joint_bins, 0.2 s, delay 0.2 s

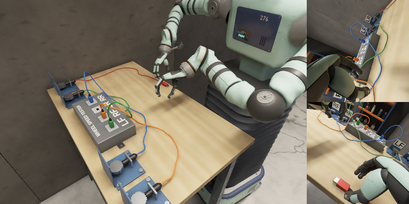R joints 0 83 -24 135 59 -43 64, 338 -264 52, -6 31 -95, 98 21 0, 41, tips 12 12 104, 18 66 105, 4 66 106. L joints 63 21 -71 111 41 -114 101, 456 -48 104, 40 13 -91, -86 39 -32, 30, tips 12 -18 104, 18 -61 105, 3 -61 106. Torso joints 285. Base. Camera 765 490 546, -34 -71 -61, -89 46 -3

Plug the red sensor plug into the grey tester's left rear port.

128 128 128 128 128 128 128 132 128 128 128 128 128 128 128 128 128 128 128 128 128 128 128 128 97 128 128 128 128 128 128 128 128 128 128 128 128 128
